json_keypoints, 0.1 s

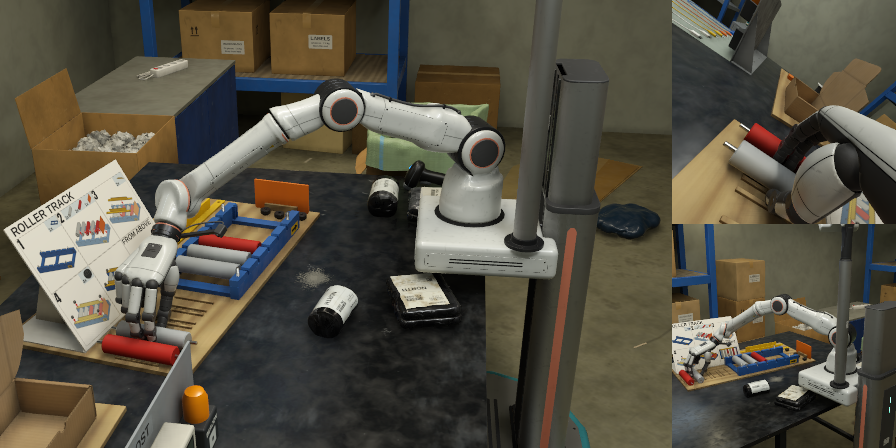R 723 455 45, 4 24 -97, 17 96 24, 39, tips 21 37 177, 34 98 178, 9 97 178, -14 57 94, -30 55 85. Base. Camera 150 1877 977, 12 -90 -42, -99 -13 0
{"arm": {"points": [718.2, 426.6, 161.9, 717.7, 427.2, 38.3, 727.6, 483.8, 52.7], "thumb": [21.3, 37.0, 176.7], "index": [33.9, 97.5, 178.0], "middle": [9.0, 97.4, 177.9], "ring": [-14.2, 57.0, 93.7], "little": [-30.1, 55.0, 84.8]}, "base": [0.0, 0.0, 0.000]}

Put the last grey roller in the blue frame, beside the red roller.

{"arm": {"points": [718.1, 426.5, 161.3, 718.2, 430.4, 38.6, 726.9, 480.3, 51.3], "thumb": [21.2, 42.9, 176.8], "index": [33.8, 96.5, 177.9], "middle": [9.0, 96.2, 177.5], "ring": [-14.3, 57.0, 93.8], "little": [-29.6, 55.1, 84.8]}, "base": [-0.2, 0.0, 0.000]}
